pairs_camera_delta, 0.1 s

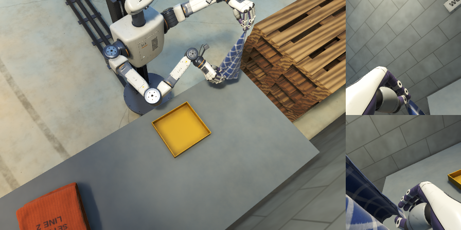R 296 -238 1231, 86 7 50, 16 90 -40, 18, tips 15 29 124, 21 62 125, 4 63 125, -13 63 121, -28 63 109. L 333 -401 963, 38 76 53, -51 -31 81, 0, tips 11 -45 123, 21 -45 124, 4 -49 127, -13 -47 122, -27 -49 109. Base. Camera 2006, 2 -40 -91

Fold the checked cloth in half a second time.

R: position x=+0 y=+0 z=+0 grip=-7 thumb thumb_x=+0 thumb_y=+3 thumb_z=+0 index index_x=+0 index_y=-5 index_z=+0 middle middle_x=+0 middle_y=-4 middle_z=+0 ring ring_x=+0 ring_y=-4 ring_z=+0 little little_x=+0 little_y=-6 little_z=+0 | L: position x=+0 y=+0 z=+0 thumb thumb_x=+6 thumb_y=-14 thumb_z=-5 index index_x=-1 index_y=+5 index_z=-2 middle middle_x=+1 middle_y=+8 middle_z=-4 ring ring_x=+0 ring_y=+0 ring_z=+0 little little_x=+0 little_y=+0 little_z=+0
